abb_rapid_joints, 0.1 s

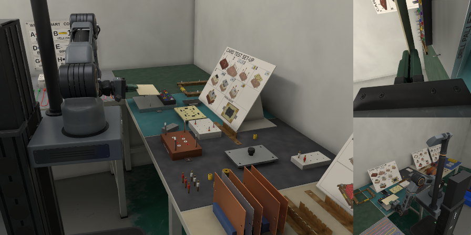R joints -89 57 102 -95 82 -110, 253 457 88, 99 12 -9, -9 0 -100, 1. Torso joints 523. Base. Camera 205 -999 557, 16 90 -40, 98 -17 -1
MoveAbsJ [-89.1,57.1,102.3,-95.5,82.4,-110.1], vmax, fine, tool0;
g_MoveTo 1.2;
Set_torso [523.1];
Set_base [0.0,0.0,0.0];

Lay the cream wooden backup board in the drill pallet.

MoveAbsJ [-88.9,61.2,100.0,-95.9,82.3,-108.1], vmax, fine, tool0;
g_MoveTo 0.3;
